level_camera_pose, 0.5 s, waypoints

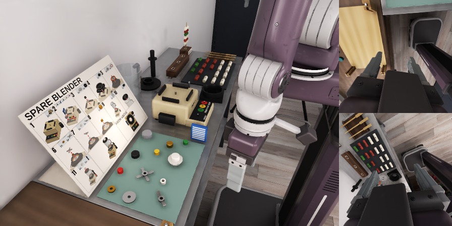R 399 262 1194, 0 100 1, 82 1 -58, 94. L 148 402 347, 1 100 0, 58 0 82, 69. Base. Camera 632, 0 58 81, 100 1 0
R600565549500600501582501442094 L537600337501600500558500582069 B500500500

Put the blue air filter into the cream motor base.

L533612371500600500592500540069
